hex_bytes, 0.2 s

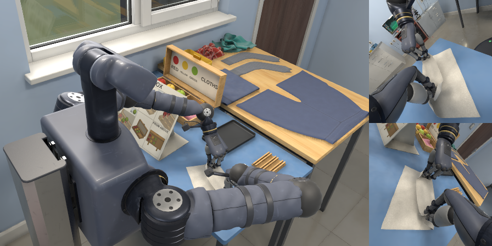R 234 1006 926, 0 100 0, 11 0 99, 0, tips 13 39 125, 24 47 125, 6 50 125, -10 43 56, -22 41 51. L 182 1008 1064, 0 100 -1, -53 1 85, 0, tips 14 -38 125, 24 -47 124, 7 -48 125, -10 -43 56, -22 -42 51. Base. Camera 1061, 4 60 80, 100 -7 0

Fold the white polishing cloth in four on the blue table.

8A67D982D8017FF7EBFFF8008008008008008008008008008008008008008008008598368237FF800840FFF800800800800800800800800800800800800800800800800800800
